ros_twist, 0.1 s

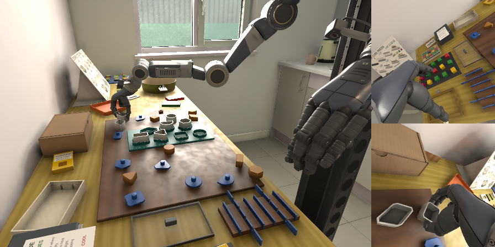R 636 -494 905, -1 0 -100, 68 -73 0, 39, tips 15 18 125, 24 72 125, 6 71 126, -10 40 66, -21 39 59. L 432 285 1099, 0 0 -100, -100 0 0, 96, tips 15 12 123, 21 -106 124, 4 -106 125, -13 -107 122, -28 -104 102. Base. Camera 745 477 1278, -36 -84 -41, -92 40 -1

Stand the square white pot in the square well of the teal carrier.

right_twist: {linear: {x: -0.033, y: 0.049, z: 0.160}, angular: {x: 0.00, y: 0.02, z: 0.17}}
right_gripper: {position: 0.022}
right_thumb: {thumb_x: 0.001, thumb_y: 0.023, thumb_z: -0.014}
right_index: {index_x: 0.000, index_y: 0.000, index_z: 0.000}
right_middle: {middle_x: 0.000, middle_y: -0.017, middle_z: -0.005}
right_ring: {ring_x: 0.000, ring_y: 0.000, ring_z: 0.000}
right_little: {little_x: 0.000, little_y: 0.000, little_z: 0.000}
left_twist: {linear: {x: 0.000, y: 0.000, z: 0.000}, angular: {x: 0.00, y: 0.00, z: 0.00}}
left_gripper: {position: 0.096}
left_thumb: {thumb_x: 0.000, thumb_y: 0.000, thumb_z: 0.000}
left_index: {index_x: 0.000, index_y: 0.000, index_z: 0.000}
left_middle: {middle_x: 0.000, middle_y: 0.000, middle_z: 0.000}
left_ring: {ring_x: 0.000, ring_y: 0.000, ring_z: 0.000}
left_little: {little_x: 0.000, little_y: 0.000, little_z: 0.000}
cmd_vel: {linear: {x: 0.000, y: 0.000}, angular: {z: 0.00}}
